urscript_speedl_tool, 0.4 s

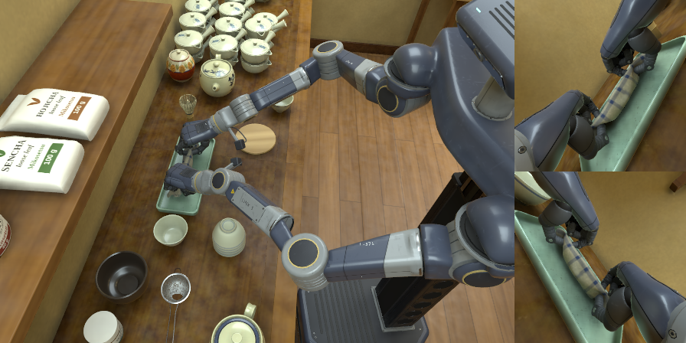R -192 930 789, -40 92 3, -86 -36 -35, 0, tips 18 35 106, 19 56 108, 7 44 66, -10 42 59, -21 41 53. L -208 931 660, -39 92 7, 75 36 -55, 0, tips 18 -35 106, 19 -56 108, 6 -44 66, -10 -41 59, -22 -40 54. Base. Camera 952, 2 79 62, 100 -3 0

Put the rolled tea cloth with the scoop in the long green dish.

speedl(in_tool([0.015, -0.034, 0.010, 0.48, 0.25, 0.02]), a=5) # right
rq_move(254) # right
set_thumb([0.000, 0.000, 0.000]) # right
set_index([0.000, 0.000, 0.000]) # right
set_middle([0.000, 0.000, 0.000]) # right
set_ring([0.000, 0.000, 0.000]) # right
set_little([0.000, 0.000, 0.000]) # right
speedl(in_tool([0.015, 0.031, 0.010, -0.48, 0.24, -0.02]), a=5) # left
rq_move(255) # left
set_thumb([0.000, 0.000, 0.000]) # left
set_index([0.000, 0.000, 0.000]) # left
set_middle([0.000, 0.000, 0.000]) # left
set_ring([0.000, 0.000, 0.000]) # left
set_little([0.000, 0.000, 0.000]) # left
set_base([0.000, 0.000, 0.000])
